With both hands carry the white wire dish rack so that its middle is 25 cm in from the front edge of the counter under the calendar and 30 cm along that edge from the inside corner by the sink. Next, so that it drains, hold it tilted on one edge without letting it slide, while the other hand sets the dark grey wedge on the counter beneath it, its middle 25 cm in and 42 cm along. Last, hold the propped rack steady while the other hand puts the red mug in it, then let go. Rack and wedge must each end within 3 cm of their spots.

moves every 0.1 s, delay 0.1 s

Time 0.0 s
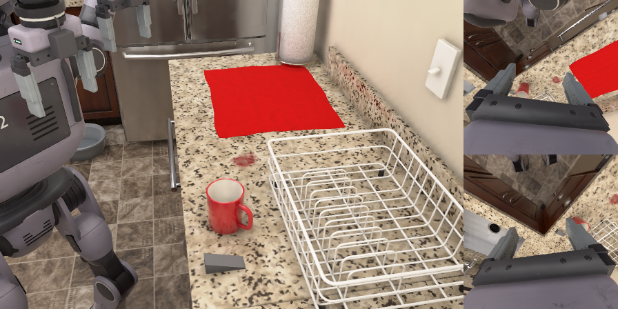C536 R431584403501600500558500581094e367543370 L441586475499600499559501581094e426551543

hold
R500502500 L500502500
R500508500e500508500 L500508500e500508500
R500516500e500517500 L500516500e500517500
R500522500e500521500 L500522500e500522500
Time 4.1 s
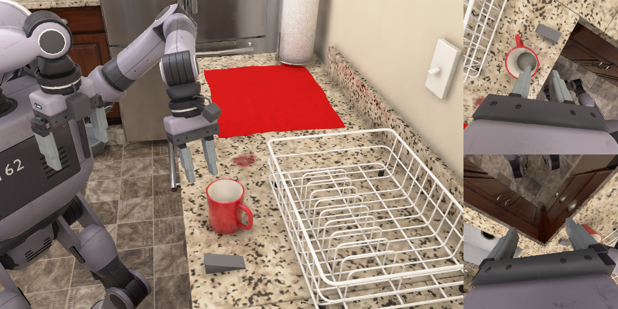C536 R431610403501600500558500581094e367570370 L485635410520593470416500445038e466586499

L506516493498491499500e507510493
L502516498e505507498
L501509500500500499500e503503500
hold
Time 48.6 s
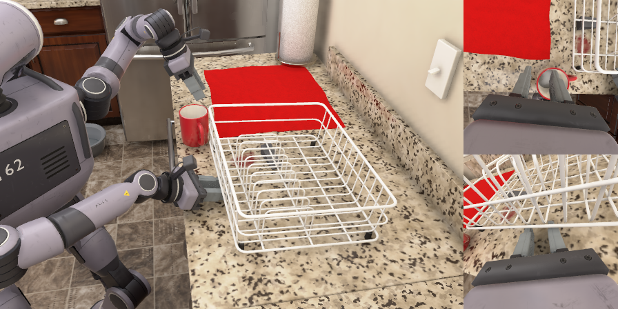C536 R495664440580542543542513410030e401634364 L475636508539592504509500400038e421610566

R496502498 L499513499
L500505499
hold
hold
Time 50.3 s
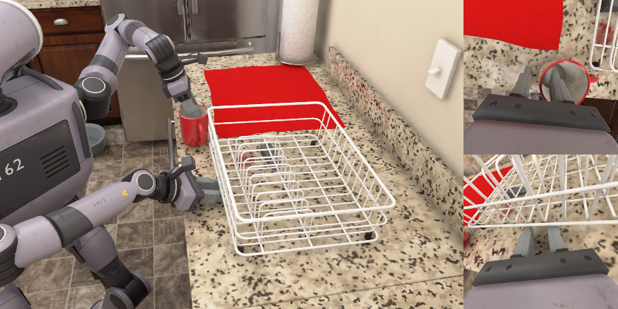C536 R494665440579544543542513410030e401633363 L473653509537593504511500401038e415612567

hold
hold
L499501501
hold
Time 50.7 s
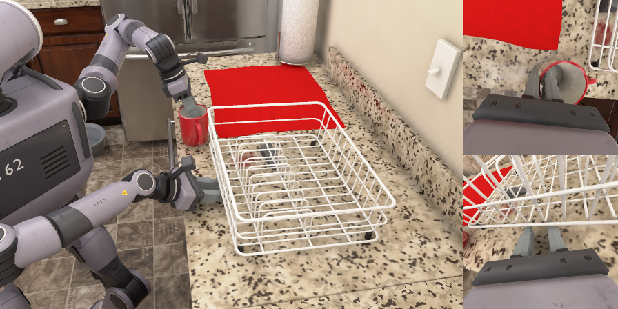C536 R494665440579544543542513410030e401633363 L473653508537593503511498401012e414612567

hold
L499491502
L498480502
L499467500
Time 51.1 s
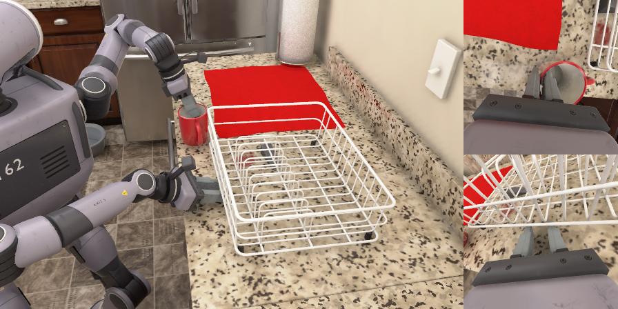C536 R494665440579544543542513410030e401633363 L473649509537593504511500401011e415611567

L498455499500499500500
L498450500499498500500e503479492
L499448500e487464488
L501447498e489462485
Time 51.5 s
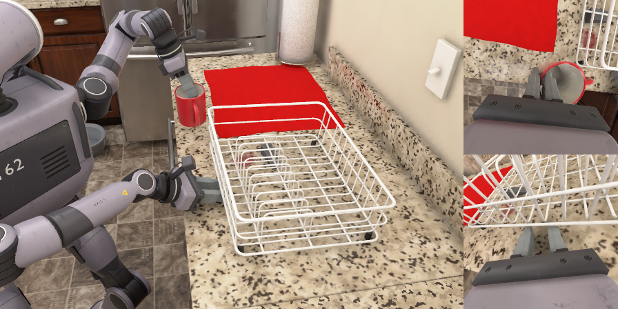C536 R494665440579544543542513410030e401634363 L472631509536593504512500401011e416602563

L506449496499498499500e499467483
L520460491499497500500e511469480
L534471485499498500500e521469476
L544486480e528476475
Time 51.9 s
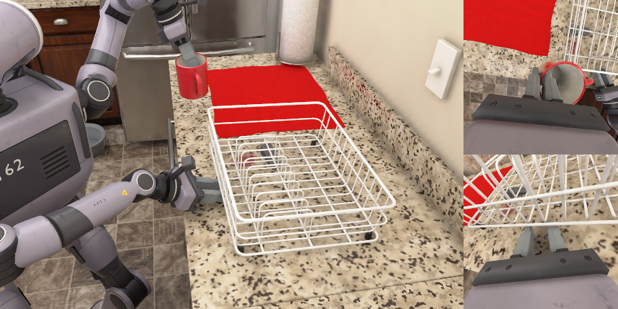C536 R494665440579544543542513410030e401633363 L478611506536593505515499401011e420587554

L548497479499499499500e533484475
L549502479499498499500e534486474
L549503479499498499500e531486471
L548503479
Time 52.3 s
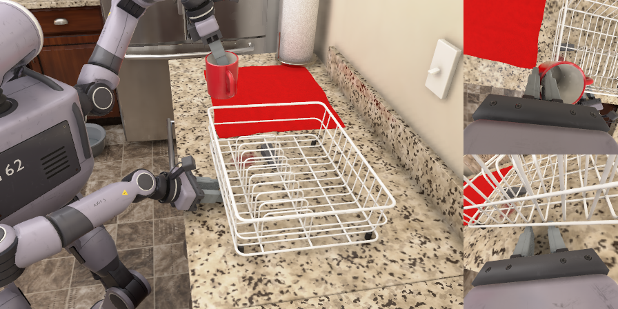C536 R494665440579544543542513410030e401633363 L502610495535593505517499402011e434580541

L548504478499499499500e533495468
L547505478499498500500e536501468
L547507479e535505467
L547507479499499499500e534509466
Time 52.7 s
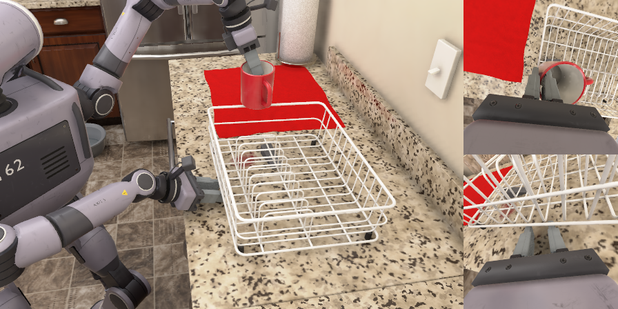C536 R494665440579544543542513410030e401634363 L521612486534594505519498402011e450579526

L545508480e532512465
L540512482499499499500e528514467
L533517485e524516474
L520522491500499499500e515514489
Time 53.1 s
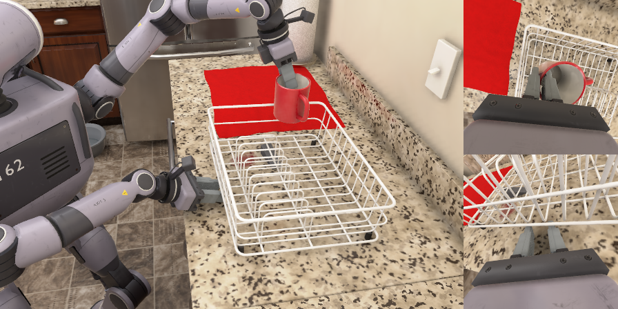C536 R494665440579544543542513410030e401634363 L539618477534594505520497402011e463586511

L508525497
L502526501
L500526501
L499526500
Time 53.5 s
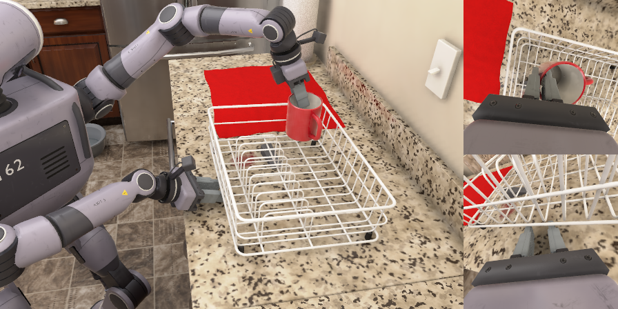C536 R494665440579544543542513410030e401634363 L543630476534594505521498402011e465589513

L499525500
L500522500
L500518500
L499510500
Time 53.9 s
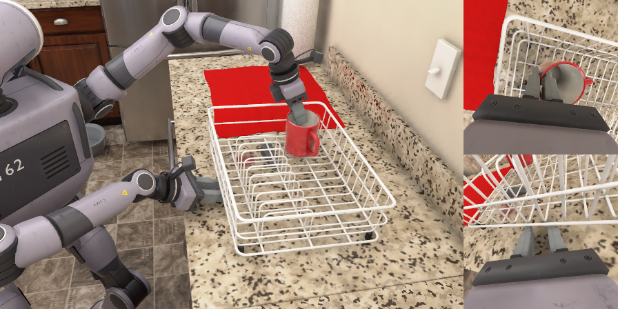C536 R494665440579544543542513410030e401634363 L543642476534594505521498402011e466592516

hold
hold
hold
hold
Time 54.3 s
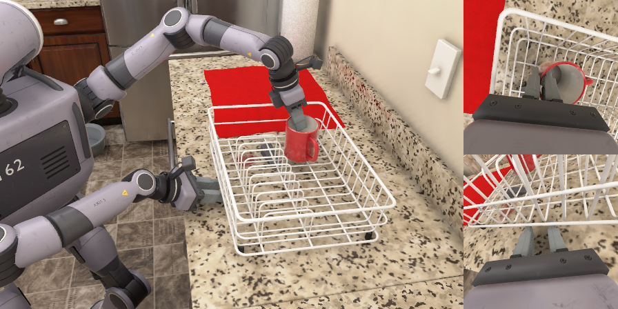C536 R494665440579544543542513410030e401634363 L543643476534594505521498402011e466592516

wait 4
L499501499
L499504499
L499505500
L500505500499500499500
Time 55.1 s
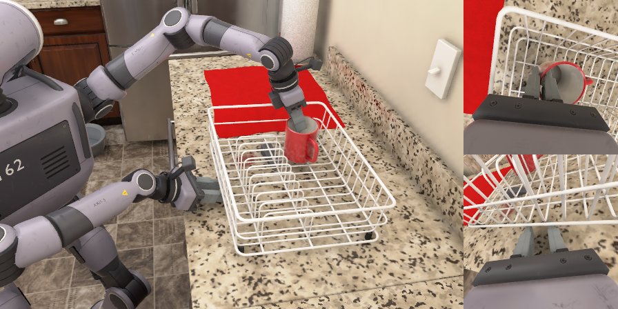C536 R494665440579544543542513410030e401634363 L543644475534594505521498402011e466592516

R500500500 L500499500500500500500
hold
L500498500500500500500
hold
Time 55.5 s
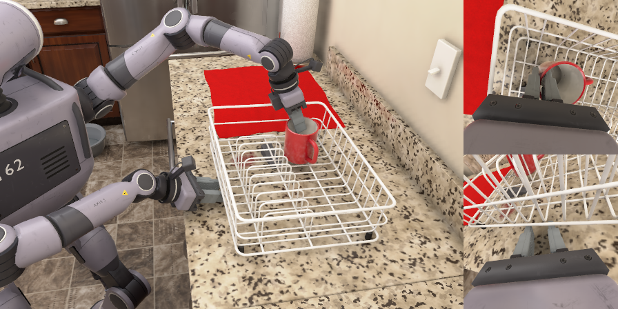C536 R494665440579544543542513410030e401634363 L543644475534594505521498402011e466592516

hold
hold
L500500500499500499500
L500503500500500499521
L500503500500500500500
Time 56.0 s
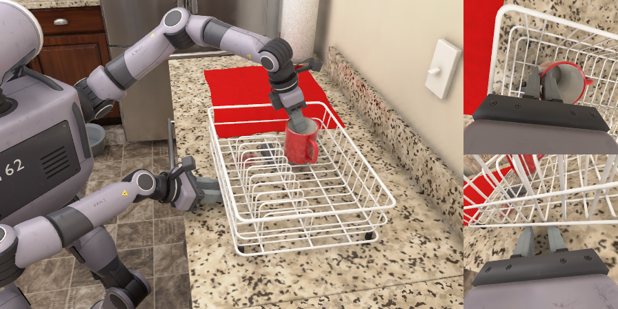C536 R494665440579544543542513410030e401634363 L543645476535594505521497402011e466592517

hold
hold
hold
hold
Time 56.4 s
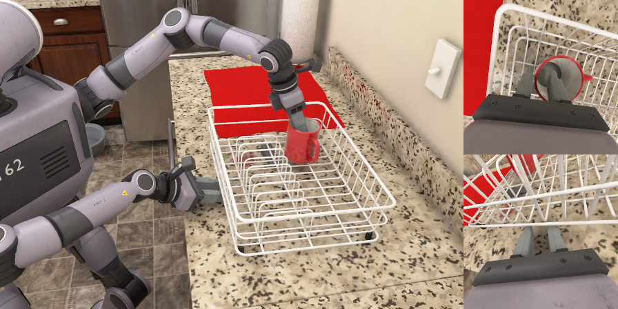C536 R494665440579544543542513410030e401634363 L543645475535594505521497402032e466593517

L499498500
L499489500
L500479500
L500472500
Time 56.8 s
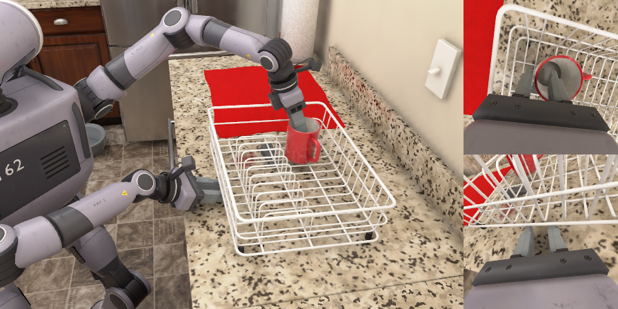C536 R494665440579544543542513410030e401634363 L543642476535594505521497402032e466591516

R499499500 L499468500
R496500498498500503500 L498467500
R493500496497500505500 L495468501
R491500495497500506500 L482473503
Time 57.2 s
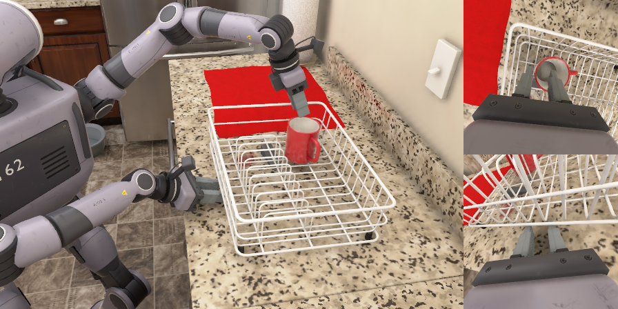C536 R493665439577548542541513410030e401631363 L542626476535594505521497402032e464587513

R490500495497500507500 L467477505
R488500494496500506500 L458483507e480492530
R486499492497500505500 L455487507e480496532
R481496489 L454489506e479497529
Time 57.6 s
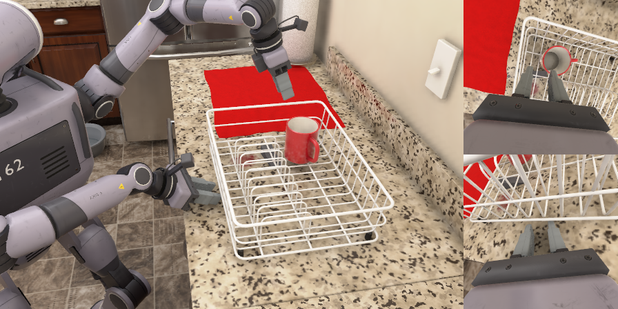C536 R487665436572557539540512409030e400625361 L525618478535593505521497402032e455583525

R475493486 L453489506e480499526
R471487484 L456490506
R469480484 L462491506
R469477484 L471493504
